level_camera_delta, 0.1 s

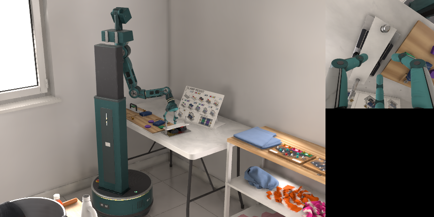R 70 1194 3222, 0 100 0, -54 0 84, 66, tips 0 -41 153, 36 21 153, -36 21 153. Base. Camera 1288, 0 32 95, 100 0 0

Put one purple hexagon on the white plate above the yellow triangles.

R465506515500510500494t500503499i496498499m503498499 B500500500
